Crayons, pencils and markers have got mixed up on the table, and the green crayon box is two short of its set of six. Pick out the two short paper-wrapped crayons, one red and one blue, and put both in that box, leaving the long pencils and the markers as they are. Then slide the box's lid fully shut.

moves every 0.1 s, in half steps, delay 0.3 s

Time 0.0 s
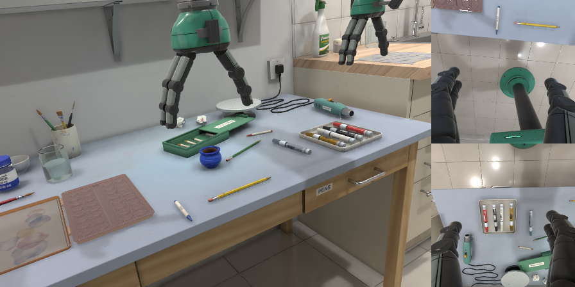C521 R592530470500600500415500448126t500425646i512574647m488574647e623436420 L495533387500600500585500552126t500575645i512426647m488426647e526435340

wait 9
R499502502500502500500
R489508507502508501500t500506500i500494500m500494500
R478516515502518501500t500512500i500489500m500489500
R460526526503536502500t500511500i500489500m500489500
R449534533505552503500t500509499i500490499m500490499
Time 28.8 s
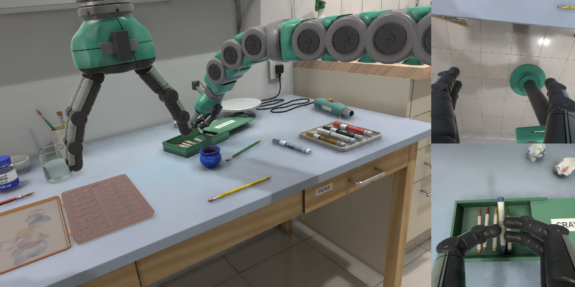C521 R477580509455578543568499573002t500489630i512508630m488508631e554515436 L470532355500600500585500552126t500575645i512426647m488426647e511432317

R493524505
R495518504t500504497i500499500
R497510505t500503498
R498504503t500501500m500499500
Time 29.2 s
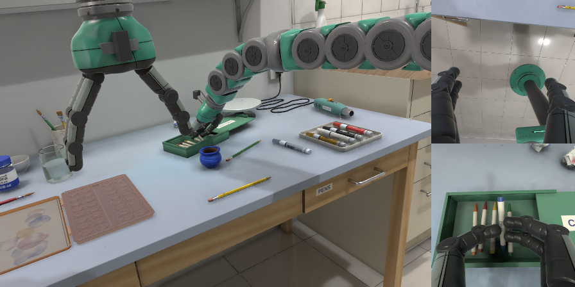C521 R477587509455578543568499574002t500489630i512508630m488508630e553520436 L470532355500600500585500552126t500575645i512426647m488426647e511432317

Rt500499500i500501500m500501500
Rt500498500i500502500
Rt500497500i500503500m500503500
Rt500497500i500504500m500504500
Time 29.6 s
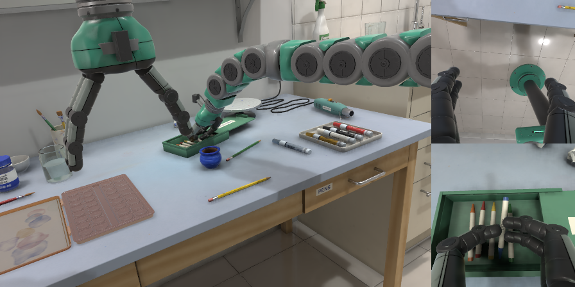C521 R476589510455578543568499574002t500489630i512508630m488508630e553526436 L470532355500600500585500552126t500575645i512426647m488426647e511432317

Rt500494500i500507500m500508501
Rt500496500m500509501
Rm500508501
Ri500502501m500506501
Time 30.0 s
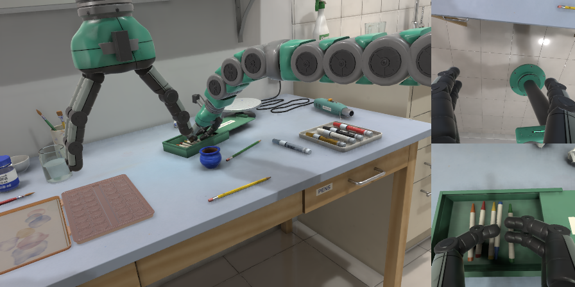C521 R476590510455578543568499574006t500487630i512510630m488510630e553526436 L470532355500600500585500552126t500575645i512426647m488426647e511432317

Rm500504501
hold
hold
Rm500501502
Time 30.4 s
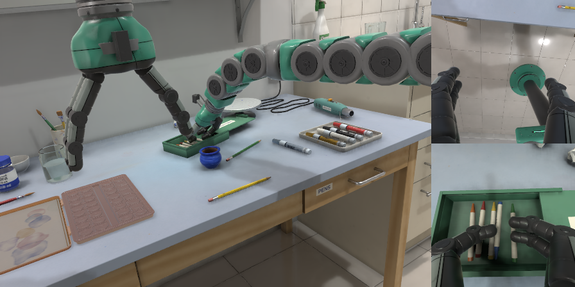C521 R476589510455578543568499574017t500483630i512516630m488518630e553526436 L470532355500600500585500552126t500575645i512426647m488426647e511432317

Rm500500502
R500498500
R502484501m500500502
R506464506t500497500i500503500m500503501
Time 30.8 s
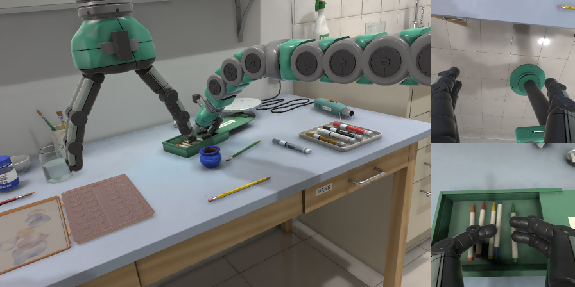C521 R476589510455578543568499574018t500482630i512516631m488519630e553526436 L470532355500600500585500552126t500575645i512426647m488426647e511432317

R525444517501496498500t500493500i500507500m500505500
R550434529502492497500m500504499
R581442544500488496500
R601460553499484493500
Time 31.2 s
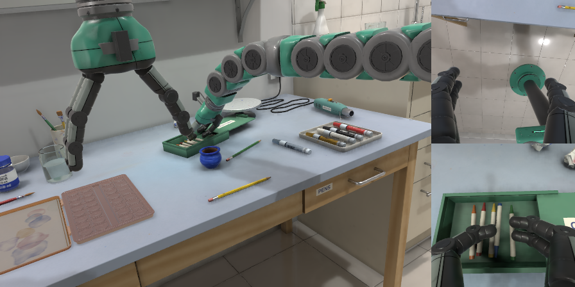C521 R477586510455578543568499574019t500482630i512517631m488519632e553522436 L470532355500600500585500552126t500575645i512426647m488426647e511432317

R615480561499480493500
R617494562501476494500e599474568
R619508566503476495500e601492569
R616518564503478495500e596510566
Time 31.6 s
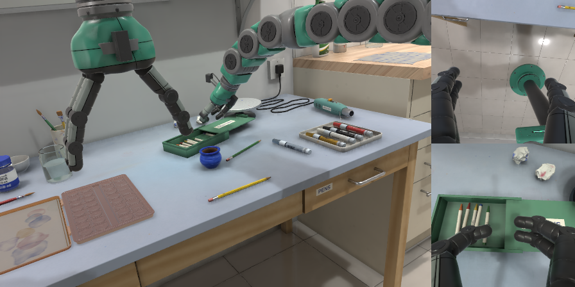C521 R491575518454579541562496579030t500476630i512523631m488523631e565506443 L470532355500600500585500552126t500575645i512426647m488426647e510433317

R607528559500480496500e586522558
R595534552499484497500
R572532539501488498500
R547524527 L500500500
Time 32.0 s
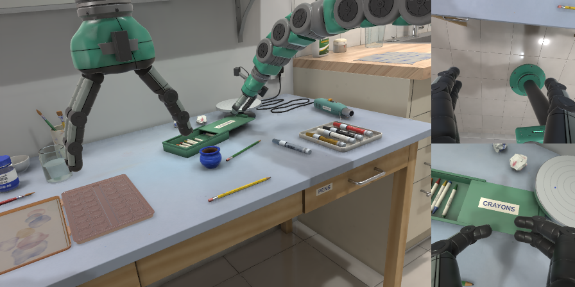C521 R515576531451580535548491587030t500476630i512523631m488523631e584503456 L470532355500600500585500552126t500575645i512426647m488426647e510433316

R523514513
R509506505500498500500
R502500501
hold
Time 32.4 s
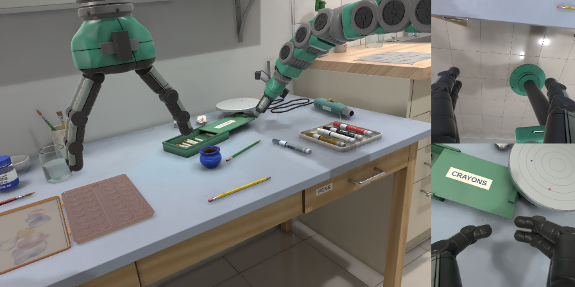C521 R530582539449580531540490591031t500476630i512523631m488523631e596508464 L470532355500600500585500552126t500575645i512426647m488426647e511432317

R498502499
R496514502500502500500
R492528507
R488540514
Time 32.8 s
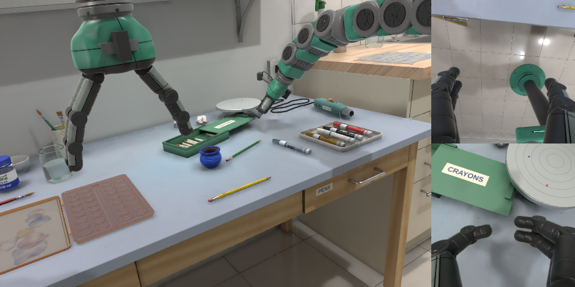C521 R531583539449580531540490591031t500476630i512523631m488523631e597509465 L470532355500600500585500552126t500575645i512426647m488426647e511432317

R487544515
R485530510
R487520502
R481502489
